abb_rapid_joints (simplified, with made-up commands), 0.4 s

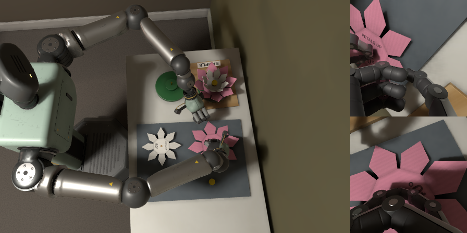R joints 94 13 -110 46 -50 35 150, 740 -45 35, 12 51 -85, 97 -23 0, 0, tips 0 -22 138, 23 -40 43, 0 -12 141, -23 -40 40. L joints 89 35 -91 90 -56 0 87, 653 63 52, 29 -44 -85, -46 72 -53, 0, tips 0 0 145, 23 -11 108, 0 -11 108, -23 -11 108. Torso joints 601. Base. Camera 553 -329 1291, -1 31 -95, 100 2 0
T_ROB_R: MoveAbsJ [93.6,13.4,-109.5,46.5,-50.5,34.7,149.6], v10, fine, tool0;
T_ROB_R: g_MoveTo 0.0;
T_ROB_R: Set_thumb [0.0,-21.5,137.8];
T_ROB_R: Set_index [23.0,-39.6,43.2];
T_ROB_R: Set_middle [0.0,-12.0,141.0];
T_ROB_R: Set_ring [-23.0,-40.1,40.2];
T_ROB_L: MoveAbsJ [88.6,35.2,-91.1,90.2,-56.2,-0.4,87.3], v10, fine, tool0;
T_ROB_L: g_MoveTo 0.0;
T_ROB_L: Set_thumb [0.0,0.2,145.0];
T_ROB_L: Set_index [23.0,-11.0,108.2];
T_ROB_L: Set_middle [0.0,-11.3,107.9];
T_ROB_L: Set_ring [-23.0,-11.0,108.2];
Set_torso [601.4];
Set_base [0.0,0.0,0.0];

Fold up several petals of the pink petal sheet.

T_ROB_R: MoveAbsJ [93.4,13.4,-109.7,46.5,-50.5,34.5,149.6], v20, fine, tool0;
T_ROB_R: Set_thumb [0.0,-4.5,134.7];
T_ROB_R: Set_index [23.0,-11.5,22.5];
T_ROB_R: Set_middle [0.0,0.4,21.7];
T_ROB_R: Set_ring [-23.0,-9.4,19.5];
T_ROB_L: MoveAbsJ [86.1,34.7,-91.7,99.1,-55.3,-10.7,99.2], v150, fine, tool0;
T_ROB_L: Set_thumb [0.0,0.4,145.0];
T_ROB_L: Set_index [23.0,-10.8,107.6];
T_ROB_L: Set_middle [0.0,-11.9,108.5];
T_ROB_L: Set_ring [-23.0,-11.4,108.6];
Set_torso [599.0];
